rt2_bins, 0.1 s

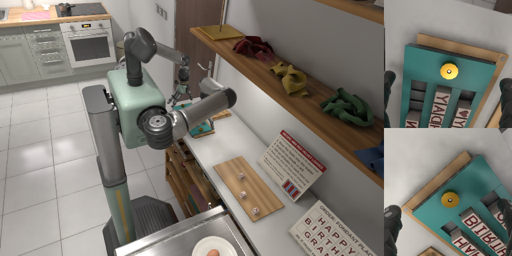R 475 112 99, -1 1 -100, -80 60 1, 123, tips 0 -71 147, 23 93 137, 0 70 148, -23 93 137. L 467 395 99, 0 0 -100, 99 16 0, 126, tips 0 76 145, 23 -102 129, 0 -74 147, -23 -99 132. Base. Camera -155 -901 1104, 37 66 -66, 90 -43 6

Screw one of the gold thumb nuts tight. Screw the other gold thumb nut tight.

0 128 128 128 128 128 128 0 128 128 128 128 130 126 128 128 128 128 129 127 128 128 128 128 128 128 0 128 128 128 128 128 128 128 128 128 128 128 128 128 128 128
